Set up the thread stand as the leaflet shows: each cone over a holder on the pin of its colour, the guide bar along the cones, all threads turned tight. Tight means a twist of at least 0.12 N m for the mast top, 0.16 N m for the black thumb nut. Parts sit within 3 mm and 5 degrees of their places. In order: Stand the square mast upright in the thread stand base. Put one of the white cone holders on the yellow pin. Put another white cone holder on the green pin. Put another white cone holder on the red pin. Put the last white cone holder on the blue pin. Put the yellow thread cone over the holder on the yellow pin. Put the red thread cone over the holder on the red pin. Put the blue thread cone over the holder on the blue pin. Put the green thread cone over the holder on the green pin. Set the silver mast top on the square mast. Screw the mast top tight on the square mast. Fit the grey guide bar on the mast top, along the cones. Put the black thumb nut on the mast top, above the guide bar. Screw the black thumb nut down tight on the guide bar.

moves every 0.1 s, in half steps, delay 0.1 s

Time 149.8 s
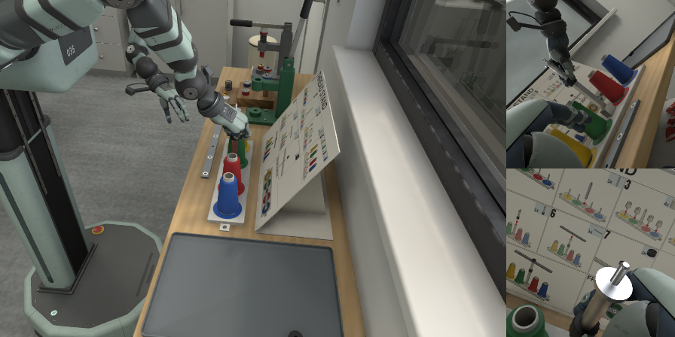C539 R495631444502589546595512472013t504528602i520551605m506558606r492536546e452531390 L449650488535587464439550562080t513511603i520411604m505411605r492466556e422577570

Rt522541472m498469482
hold
Rt515543470i496478489m498468482
Rt495526483i497481490m499472485
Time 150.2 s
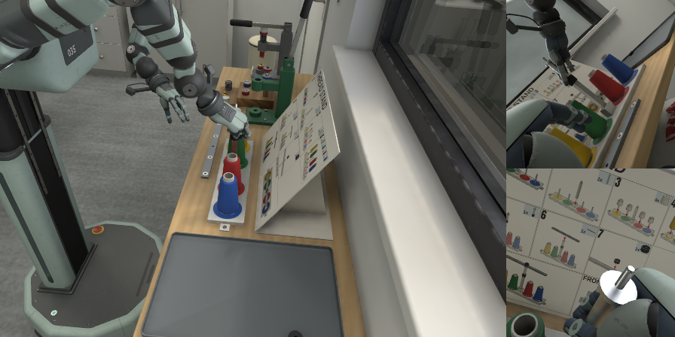C539 R497631445506589546593511465000t524541598i519546603m505555605r492537546e452531393 L449650489535587464439550562080t513511603i520411604m505411605r492466556e422577570

R494496496500500500500t491520488i497480489m499471484
hold
hold
R494498492
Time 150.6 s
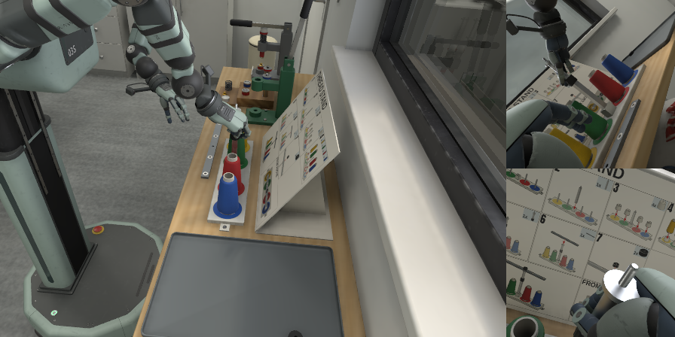C539 R497631445511589545593507465000t525544597i518544603m505554605r492537546e453531395 L449650488535587464439550562080t513511603i520411604m505411605r492466556e422577570

Rt495518489i498485491m499476487
R492498486500500510500t497508496i499494497m499489496
R490500482498500514500t500499500i500501500m500501500
R490500480t500498500i500501501
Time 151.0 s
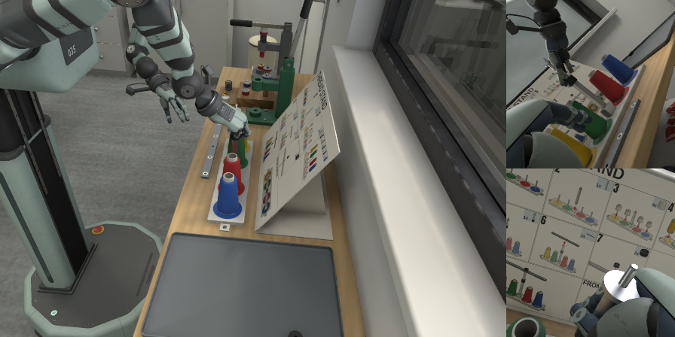C539 R497631445510588546593508465000t525544597i518544603m505554606r492537546e453531394 L449650488535587464439550562080t513511603i520411604m505411605r492466556e422577570

Ri500501500m499499499
Rm499498499
Rt498497501i499501498m499499498r500500501
Rt495490504i499505499m500502498r500499503
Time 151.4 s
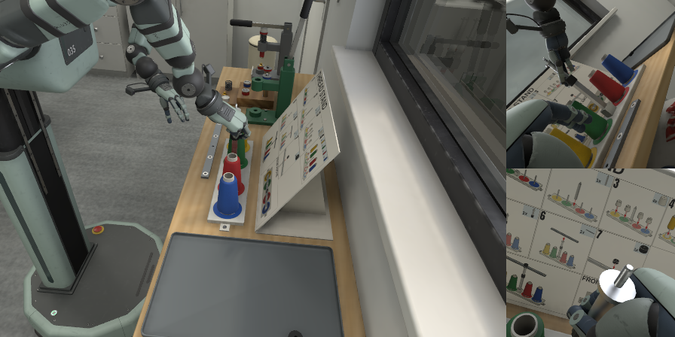C539 R496630445507589546593511465001t526541598i519549605m505559607r492537546e452530393 L449650488535587464439550562080t513511603i520411604m505411605r492466556e422577570

Rt490478506i500512500m500506498r500498505
Rt487471506i500515500m500509499r500498505
Rt485469504m500506500r500498505
R496504498500500502500t482476500i501505501m500501501r500499504
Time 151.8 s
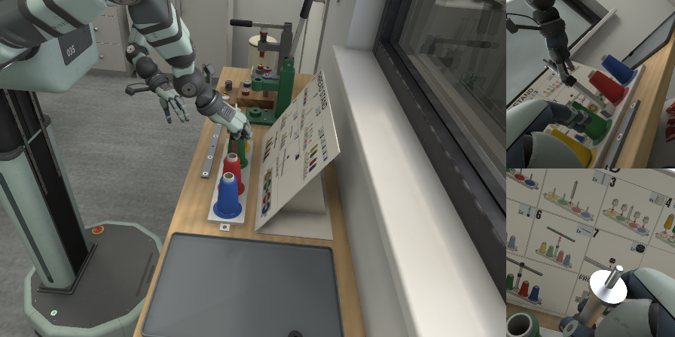C539 R496630443506589545593512464025t522524603i519560604m505564605r492535551e452530392 L449650488535587464439550562080t513511603i520411604m505411605r492466556e422577570

Rt495496500i501500501
Rt500506500r500500502
Rt504510501
Rt503507500
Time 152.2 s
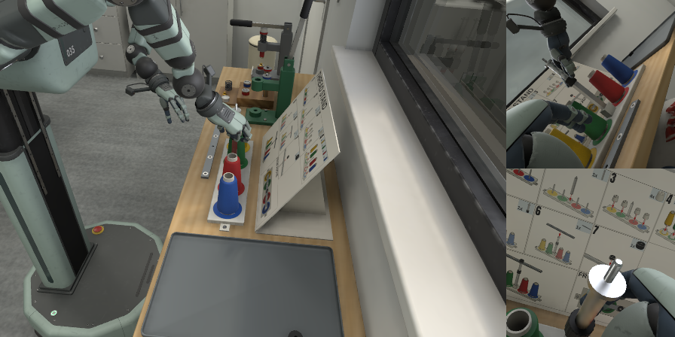C539 R496631443506589545593512464045t509507604i520565605m505565606r492534555e452530393 L449650488535587464439550562080t513511603i520411604m505411605r492466556e422577570

R498498498
hold
hold
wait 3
R500500500
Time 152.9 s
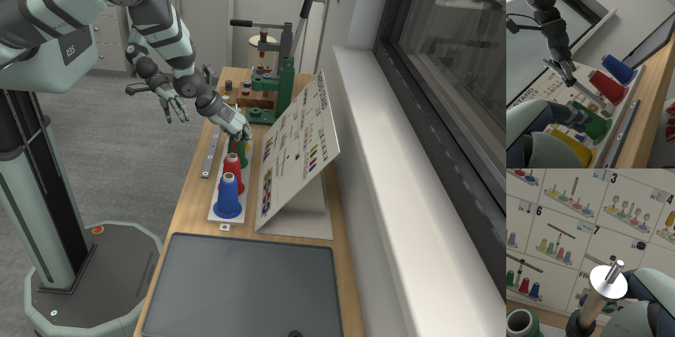C539 R496631443505589545593512464038t512514604i520565605m505565606r492534555e452530393 L449650488535587464439550562080t513511603i520411604m505411605r492466556e422577570

hold
hold
R496498498
hold
R498498496500484500500
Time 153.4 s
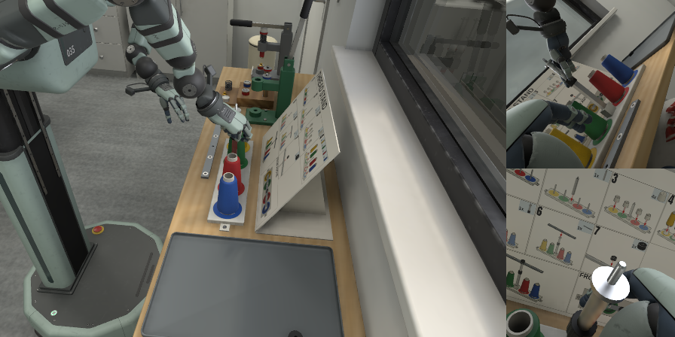C539 R496631443505589545593512464038t512514604i520565605m505565606r492534555e452530393 L449650488535587464439550562080t513511603i520411604m505411605r492466556e422577570

R500498496500466500500
R504498496500442500500
R504498498500420500500
R506498498502410498500
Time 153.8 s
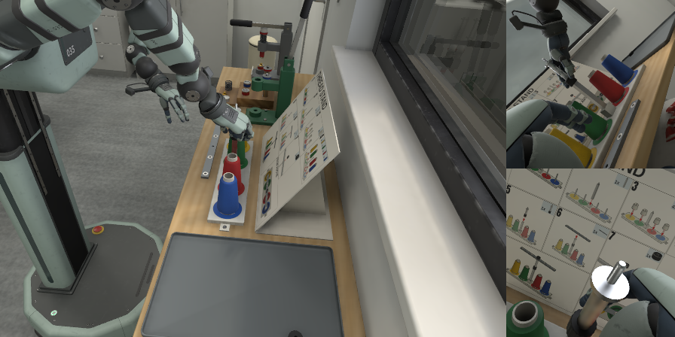C539 R496631443494589545598513488038t512514604i520565605m505565606r492534555e452531386 L449650488535587464439550562080t513511603i520411604m505411605r492466556e422577570

R506498500502408498500
R504500502500408498500
R502498504500408498500i500499500m500498500
R498498504500422500500t500501500
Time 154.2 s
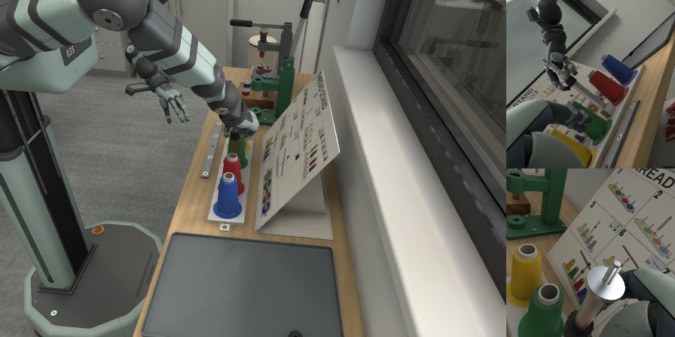C539 R496631443467589532585513552038t512514604i520565605m505565606r492534555e453536381 L449650488535587464439550562080t513511603i520411604m505411605r492466556e422577570

R498500502500442500500t501508499i500496499m500495498r500500499
R496500500500466500500t500501500i500499500m500500499r500500501
R496498498m500501500r500500501
hold
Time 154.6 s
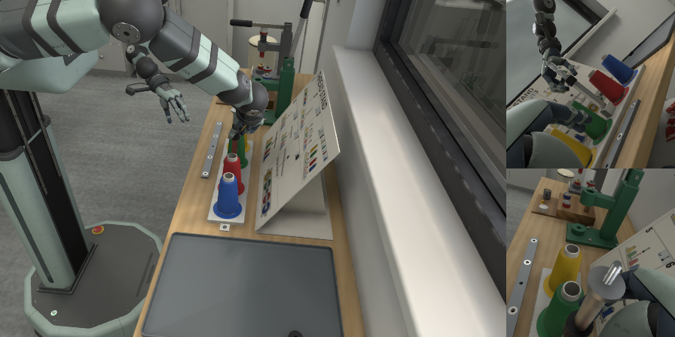C539 R497631443457589514554513583030t513518604i520562605m505561604r492534555e456542386 L449650488535587464439550562080t513511603i520411604m505411605r492466556e421577570

hold
R496498498502502500500i500499500m500499500r500500499
Rt500504500i500495500m500496500
R496498500500502500500m500495500
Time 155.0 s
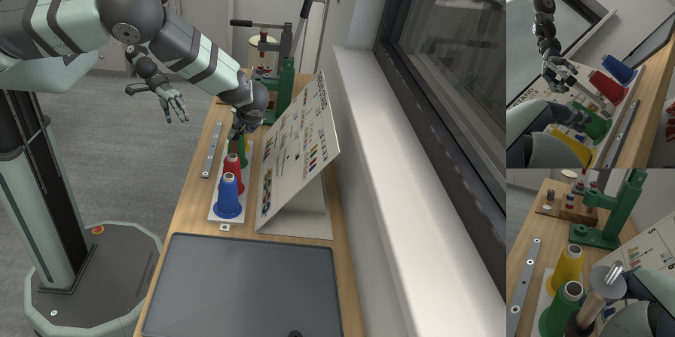C539 R496631443457589514554513584034t512516604i520563605m505563605r492534556e456542386 L449650488535587464439550562080t513511603i520411604m505411605r492466556e421577570

R496498500500502500500i500495500m500495500
R496498498500502500500t500504500i500495500m500495500
R498500498500506500500i500495500m500495500
R498500496500518500500t500503500i500495500m500495500
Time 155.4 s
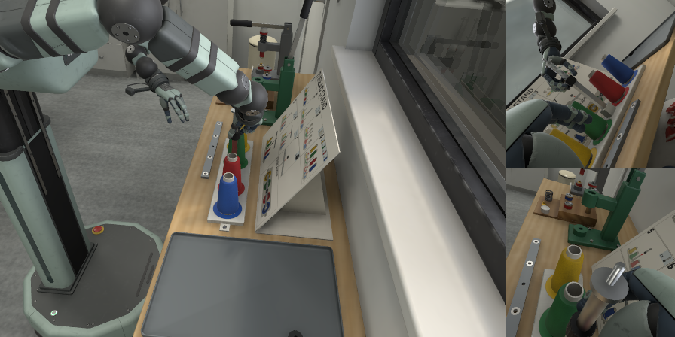C539 R496631443457589515555512583025t513520604i520557605m505558605r492534555e456542386 L449650488535587464439550562080t513511603i520411604m505411605r492466556e421577570

R496498496500534500500t500503500i500494500m500501500
R494498494500554500500t500499500i500496500
R494498494500566500500t502517495i499492497m499490496r500500499
R494498494500560500500t504533485i497484493m499480491r500500498
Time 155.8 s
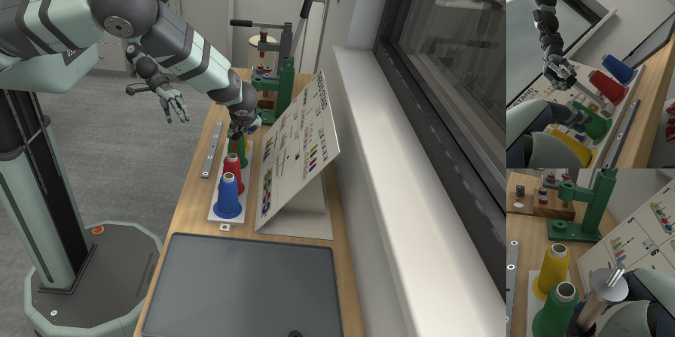C539 R496631443462589525573513567021t512521604i520553606m505557606r492534555e454538382 L449650488535587464439550562080t513511603i520411604m505411605r492466556e421577570

R496498494500544500500t506542475i496478488m499475487r500500497
R498498494500524500500t507541474i496477488m499474486
Rt507540475r500500498
R502498492i496480490r500500498
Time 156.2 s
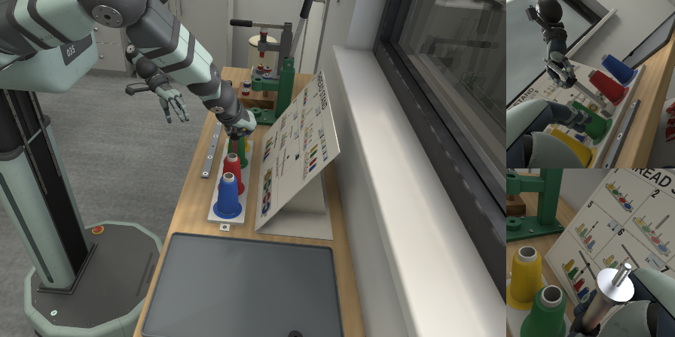C539 R495631444472589536591512539014t511526603i520550604m504557605r492534553e452535380 L448650488535587464439550562080t513511603i520411604m505411605r492466556e421577570

Rr500500498
R502498492500502500500r500500498
R500498492500518500500e498500494
R500498492500536502500t508539475i494482491r500501498
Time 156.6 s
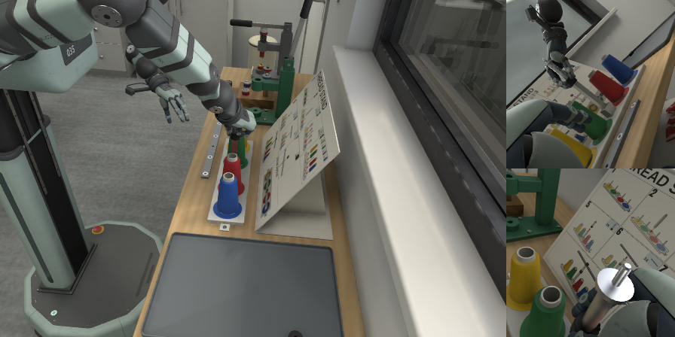C539 R495631444473589537592512538013t511526603i522548604m505557605r492534550e452535380 L449650488535587464439550562080t513511603i520411604m505411605r492466556e422577570

R498498490500558502500
R496500490498572502500t510539475i494483491m499472485r500501498
R498500490498566500500
R500500488498550500500t515537476i494485492m498469482r500501499
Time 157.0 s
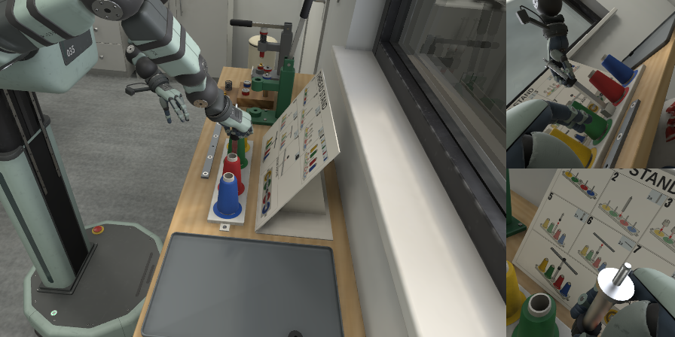C539 R495631444488588545599513501011t506528602i522546603m506559606r492535548e451532383 L448650488535587464439550562080t513511603i520411604m505411605r492466556e422577570

R500502486498530500500
Rt519536477m497468480
R500502480498504502500t507537475i496486492m497469484r500501499
Rt500526483i496485492
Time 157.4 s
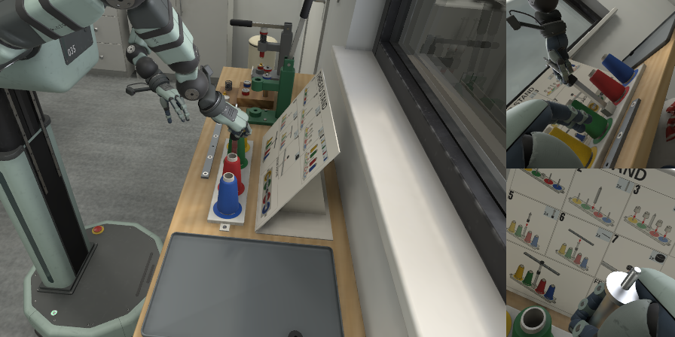C539 R496631446500589546597511479000t519540598i520542602m506555605r492536547e452531389 L449650489535587464439550562080t513511603i520411604m505411605r492466556e422577570

Rt500524484
R496498496500500500500t500526482i496481490m497472484
Rt500526481i496480489m497471483
hold
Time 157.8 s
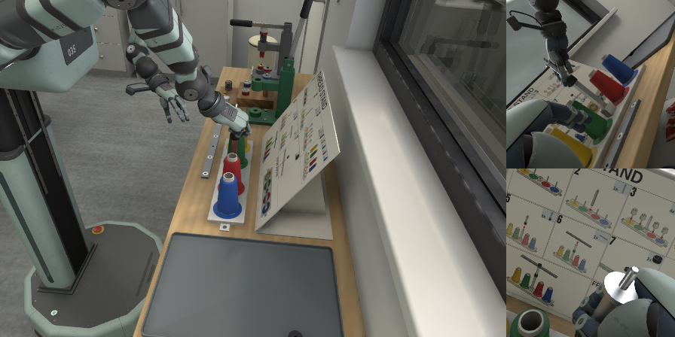C539 R496630446503588547597508478000t518542598i519545604m506554606r492536546e452531389 L449650488535587464439550562080t513511603i520411604m505411605r492466556e422577570

hold
R496498498500500500500
hold
Rt503527480i495479488m498473484
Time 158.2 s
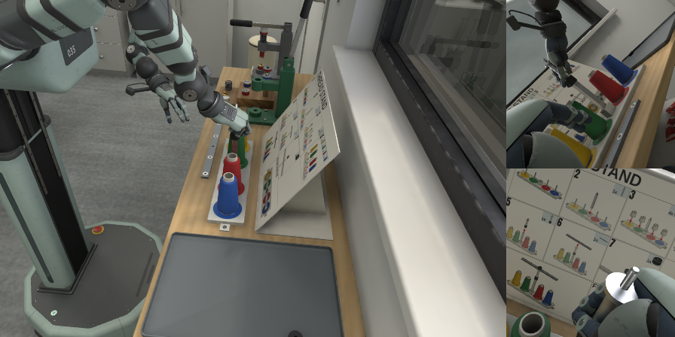C539 R496630446505588548597507478000t517542598i520545604m506553606r492536546e452531390 L449650488535587464439550562080t513511603i520411604m505411605r492466556e422577570

Rt503526479i495480489
R496498498500500500500
Rt503525479i495481490
R496498498t503525478
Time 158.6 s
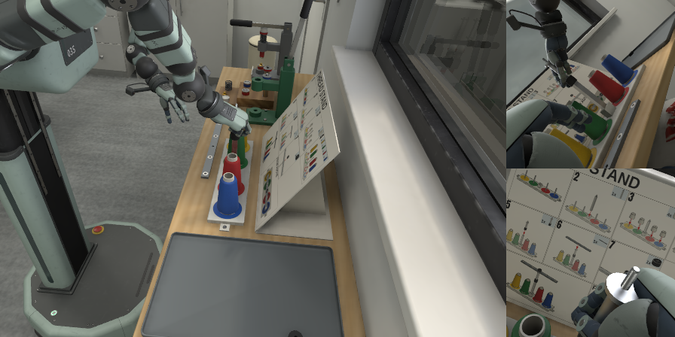C539 R497630446507587548597505477000t517542598i520545604m505552606r492536546e452532390 L449650488535587464439550562080t513511603i520411604m505411605r492466556e422577570

Ri495482490
Rt502525478m499474485
R494500492498498508500t500513489i498492497m499485493
R492502478494498516500t499497497i501503502m500501500
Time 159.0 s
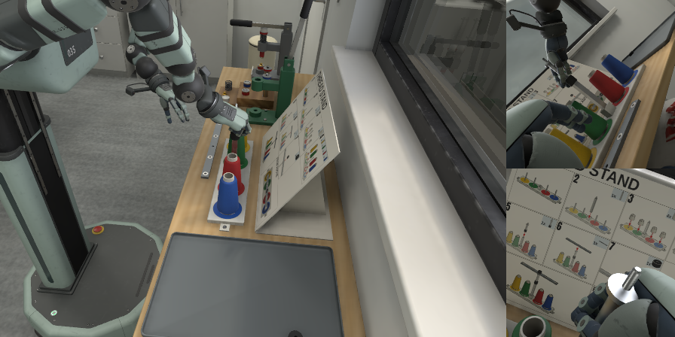C539 R497630447507587549597505477000t516542597i520544604m505549605r492536546e453532390 L449650488535587464439550562080t513511603i520411604m505411605r492466556e421577570

R491504472492498518500t499495498i502504502m500503500
Rt499495499i501504502
Rt497496501i500503500m499498498
Rt496498502
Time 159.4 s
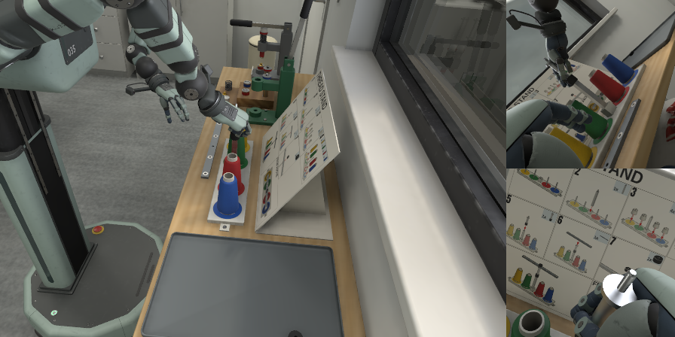C539 R496630446501588547597511478001t520539595i522548606m506557608r492536546e452531389 L449650489535587464439550562080t513511603i520411604m505411605r492466556e421577570

Rt494492505i500506499m499500498r500499502
Rt490483508i500510500m500503498r500499504
Rt488474508i500513500m500506497r500499504
R492508490t486470506i499511500m500509498r500499505
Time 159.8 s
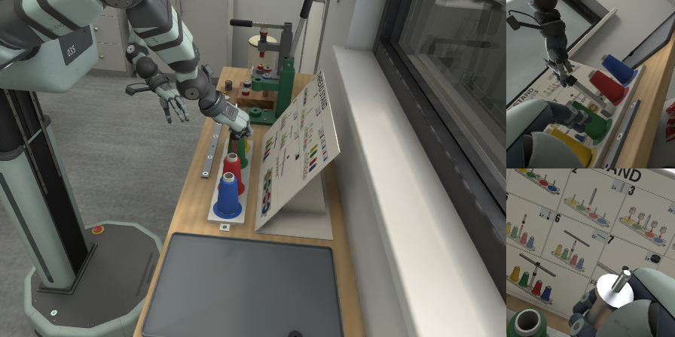C539 R496630445500588547597511478008t521535598i521554605m505558606r492536548e452530388 L449650488535587464439550562080t513511603i520411604m505411605r492466556e422577570

Rt485473504i499507500m500506500r500499505
Rt495490501m500502501
Rt502503500r500499503
Rt505508501
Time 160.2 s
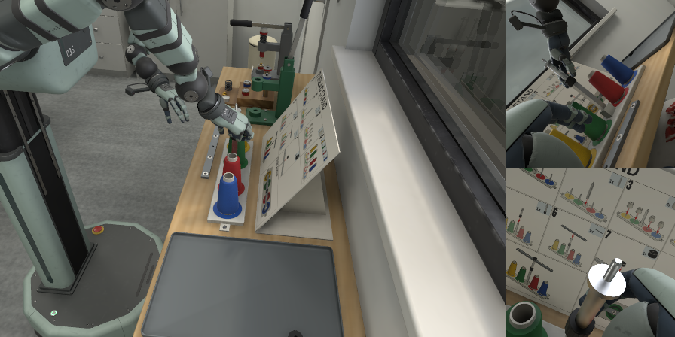C539 R496631443499589546597512478046t507506604i520565606m505566605r492534554e452531388 L449650488535587464439550562080t513511603i520411604m505411605r492466556e422577570

Rt504507500
Rt503504500
hold
hold
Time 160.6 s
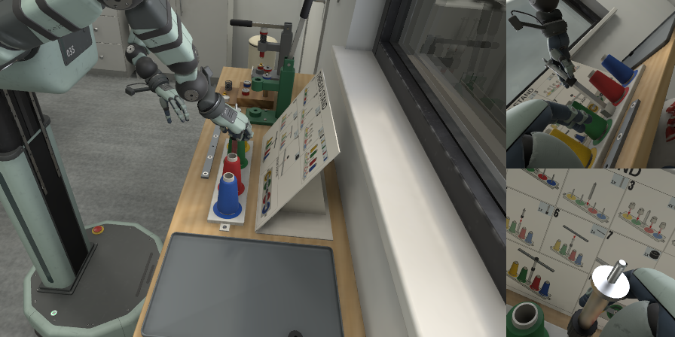C539 R495631443499589546597512478038t512514604i520565606m505565605r492534555e452531388 L449650488535587464439550562080t513511603i520411604m505411605r492466556e421577570

R498498498
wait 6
R498498496
hold
hold
hold
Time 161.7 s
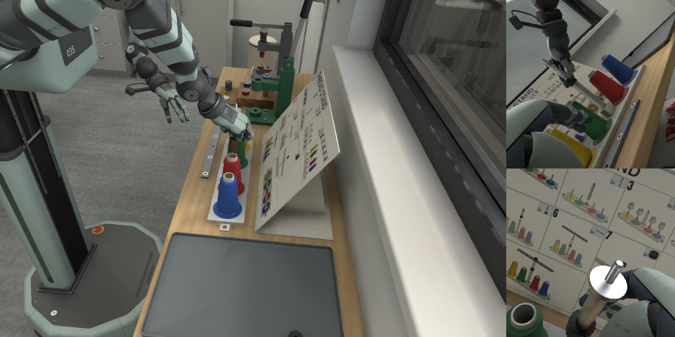C539 R496631443499589546597512478038t513514604i520565606m505565605r492534555e452530388 L449650488535587464439550562080t513511603i520411604m505411605r492466556e421577570

R500500498500478500500
R502500498500452500500
R504500496500424500500
R504498498500402498500
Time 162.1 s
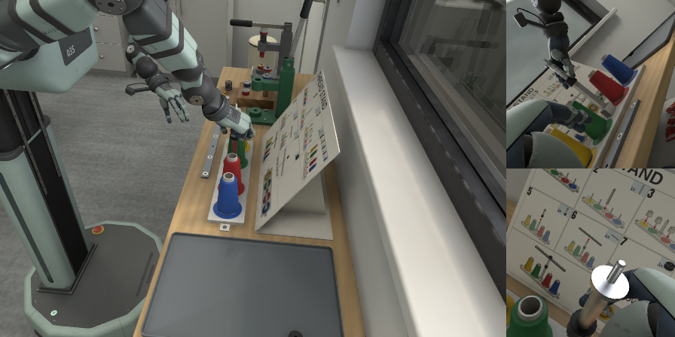C539 R496631443488589544599513501038t513514604i520565606m505565605r492534555e451531384 L449650488535587464439550562080t513511603i520411604m505411605r492466556e421577570

R504498502502392498500
R504498504502394498500t500501500i500498500m500499500
R502498504500412498500t500505500i499496500m500498500
R498498502500436500500t500501500i500498500m500499500
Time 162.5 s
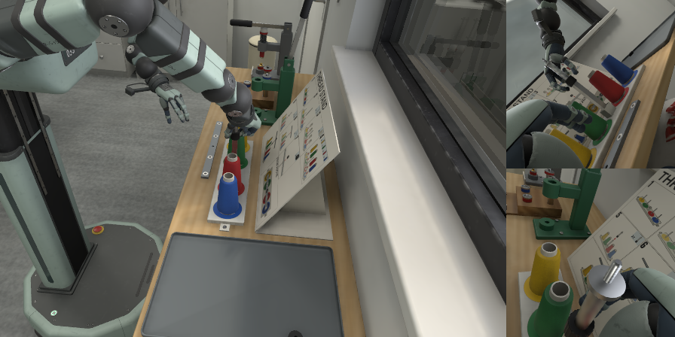C539 R496631443461589524571512570037t513514604i520564606m505564605r492534555e454538382 L449650488535587464439550562080t513511603i520411604m505411605r492466556e421577570

R496498500500464500500
hold
hold
hold
